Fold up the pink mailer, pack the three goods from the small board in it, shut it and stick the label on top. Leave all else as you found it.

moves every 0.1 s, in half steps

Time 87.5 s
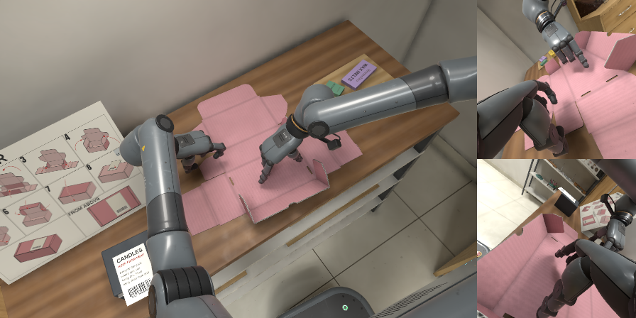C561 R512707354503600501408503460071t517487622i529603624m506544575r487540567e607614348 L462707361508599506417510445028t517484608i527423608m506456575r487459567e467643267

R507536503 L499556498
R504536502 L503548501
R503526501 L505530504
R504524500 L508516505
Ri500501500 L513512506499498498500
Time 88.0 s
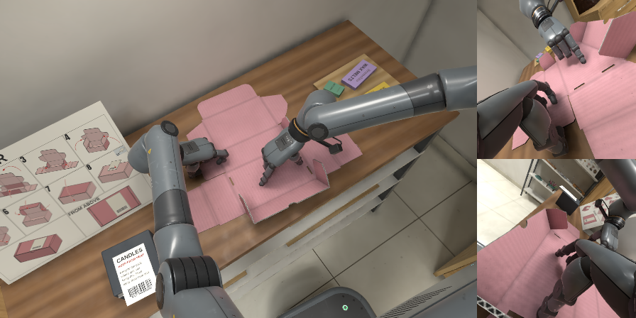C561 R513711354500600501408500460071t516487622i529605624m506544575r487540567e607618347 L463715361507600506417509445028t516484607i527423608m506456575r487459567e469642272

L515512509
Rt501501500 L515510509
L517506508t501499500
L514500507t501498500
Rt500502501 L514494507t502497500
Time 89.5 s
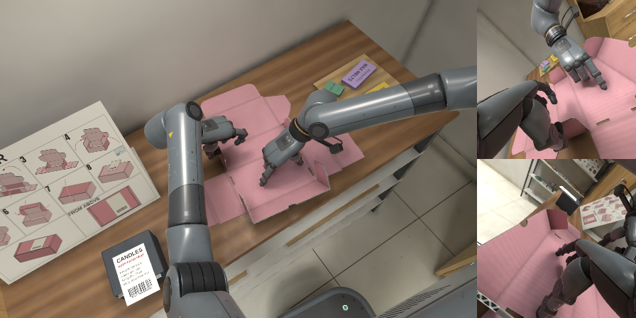C561 R513711354500600500408500460071t517487622i529607623m506544575r487540567e607618346 L478701368508600505417510445023t519479605i527423608m506456575r487459567e471645270

Rt499502500 L538516518t501504502
R497520499 L533524517t501505502
Ri500499500 L529532515t500505502
Ri500497501 L524532515t499504501
Rt499502501i500496501 L519532511e507496510
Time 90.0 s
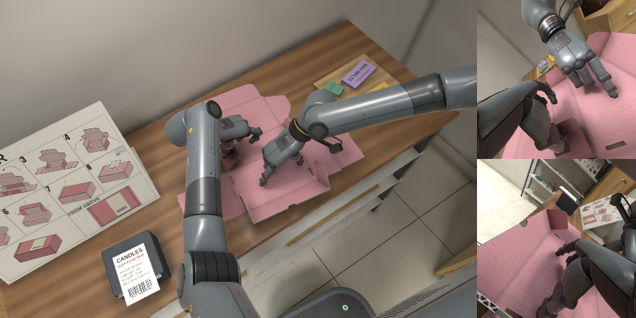C561 R513711354500600500408500460071t517487622i529606623m506544575r487540567e607618347 L487707372508600505417510445029t519485608i527423608m506456575r487459567e476644274

Rt498502501i499495502 L513530508t498502500e499492510
R500522500i499493502 L505528508e501492509
Ri499492502 L502524506t499500500
R504522502t499503501i499492502 L503518505t499500500
R504522502i499491502 L500510504
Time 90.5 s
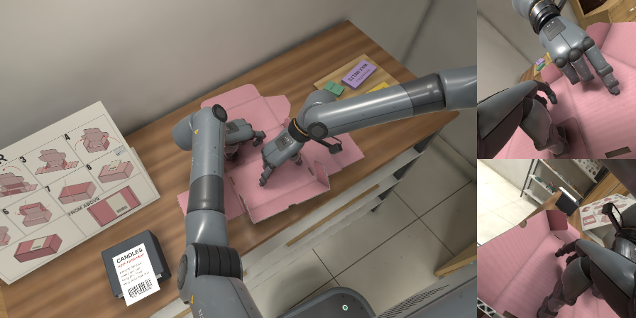C561 R512711354500600500408499460071t516486622i529604624m506544575r487540567e607618347 L489712372508600505417510445029t518486608i527423608m506456575r487459567e477643276

Ri499490503
Rt500504501i499488503 Lt499499500
Ri499487503
Ri499487503 Lt499499500i500501501
Rt501503501 L488490503501504509500t500495500i500504501
L476472499500508519500i499505500
Rt501502501 L465474494501508523500t500495500i499505500
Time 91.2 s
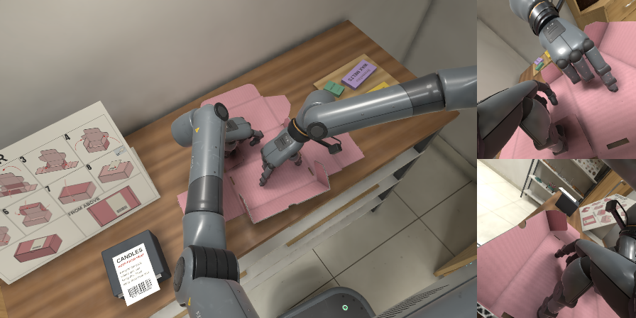C561 R512711354499600499408499460069t516488622i529602625m506544575r487540567e607618347 L486709372501600506415504448023t517481608i526426609m506456575r487459567e475643275

L460488493502508522500t500497500i499505500
L455498493504508521500t500498500i499505500
Rt502502500 L455502493504506521500t500498500i499505500
L455506493503504519500t500497500i499505500
Rt502501500 L457506492503504519500t500497500i500505500
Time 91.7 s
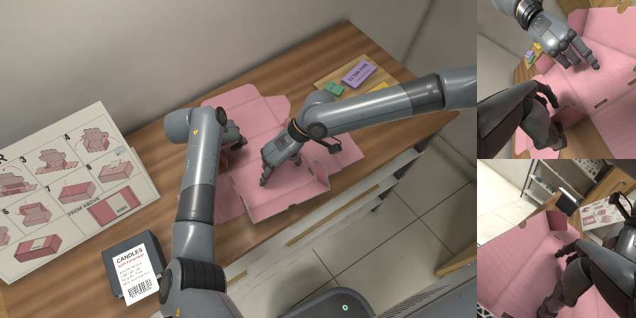C561 R512711354499600500408499460068t517488622i529602625m506544575r487540567e607618347 L474707369481598510413488453015t517477608i526434609m506456575r487459567e470644270

L472504497501504513500t500497500i499505500
L488502500t500496500i500505500
Lt500496500i500505500
Lt500496500i500505500
Lt500496500i500505500
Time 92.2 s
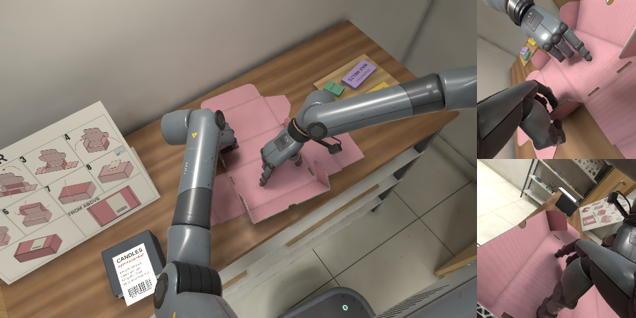C561 R512711354499600499408499460068t517488622i529602625m506544575r487540567e607618347 L470707368476596511413483454006t517471608i525442609m506456575r487459567e469644269

Rt501501500 Lt500496500i500505500
Li500505500
Lt500496500i500505500
Rt501503500 L498500501t500495500
L501496497t500500499i500501499
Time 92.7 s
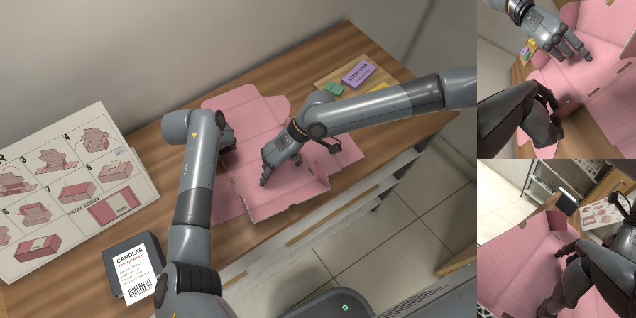C561 R512711354499600499408499460068t518489622i529602625m506544575r487540567e607618347 L470707368476596511413483454000t517467609i524448610m506456575r487459567e469644269

L502494492t501498498i500504497
Rt500503501 L504490488t501495496i500507495m500500497r500500497
L505490485t501492496i499508495
L506490484m500500497r500500497
L509492480t501492497i499508495m500500497r500500497
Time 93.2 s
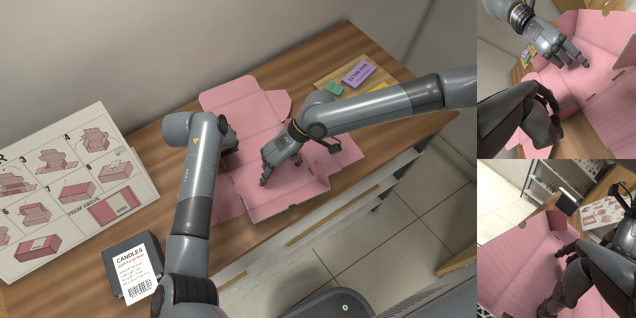C561 R512711354500600499408500460067t518490622i529602625m506544575r487540567e607618347 L472704365476596511413483454000t517466607i524449609m506456572r487459564e467646264

L509494477m500500497r500500497
L510498475501500502500m500500497r500500497
R508524505505502492500 L510502472505500504500m500500497r500500497
Rt499502500 L512506471508500505500
L512508471512500507500m500500497r500499497
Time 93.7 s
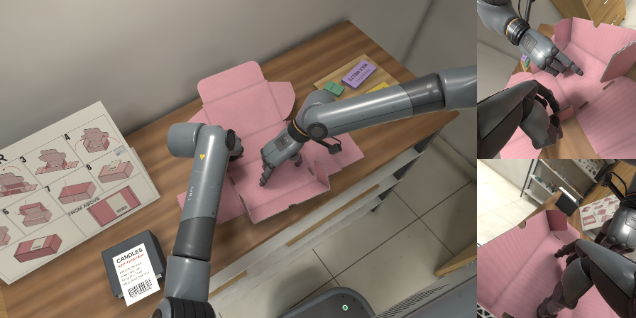C561 R512710354500600500408500460066t518490622i529602625m506544575r487540567e607618347 L475702359474595516413484453000t516465607i524449609m506456567r487459559e466650255

L511512469513500508500
L510514472512502507500
L511518474512502507500t503493497m500499498r500499499
L511520476513500506500
L509522477513500506500
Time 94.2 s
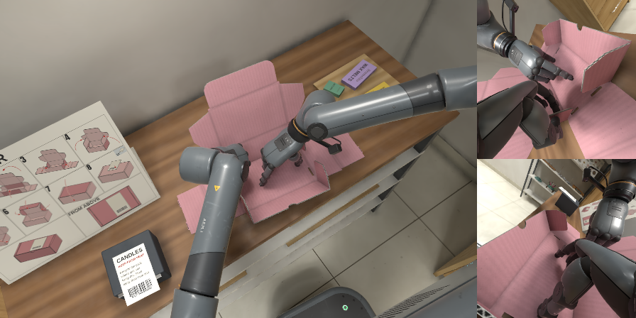C561 R512710354500600500408500460066t517490622i529602625m506544575r487540567e607618347 L478704352468590528414485451000t516465607i524449609m506455564r486458557e467654242

L509524480512500507500
L506524484508500505500
R505522504 L505524490504500502500
R505502504 L502520496
R506478506 L501518497498500501500
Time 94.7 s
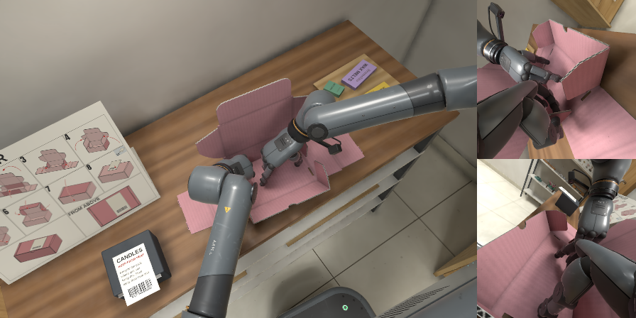C561 R512710353501600500408501460063t517491622i528599626m506544575r487540567e607617347 L480707349465587535415485450000t517466607i524450609m506455562r486458556e469657235

R503474505t500497500e504470509 L499516498
Rt500496500i500505499
R500498500t500496500i501513497 L498514501
Ri501513497
Ri501508498
